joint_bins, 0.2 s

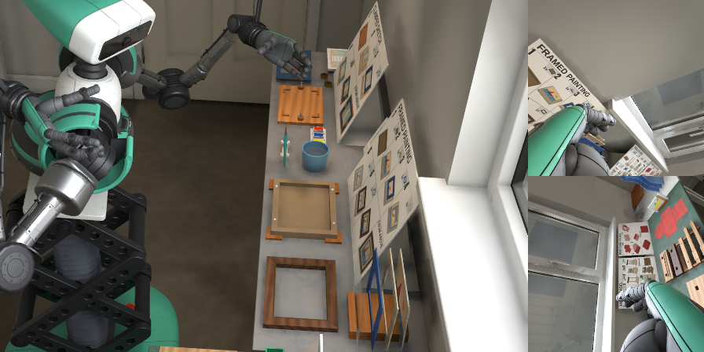R joints 136 124 -6 144 -72 113 -28, 103 -383 570, 98 -5 18, 3 -92 -39, 96, tips 15 -12 123, 21 106 124, 4 106 125, -13 107 122, -28 104 102. L joints 47 27 -10 117 82 -60 88, 508 43 443, -12 -98 14, -96 16 25, 96, tips 15 12 123, 21 -106 124, 4 -106 125, -13 -107 122, -28 -104 102. Torso joints 213. Base. Camera 245 -1523 1316, 11 78 -61, 99 -11 4

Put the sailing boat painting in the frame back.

129 128 127 128 128 128 128 255 128 128 128 128 128 128 128 128 128 128 128 128 128 128 128 128 128 128 128 128 128 128 255 128 128 128 128 128 128 128 128 128 128 128 128 128 128 128 128 158 136 117
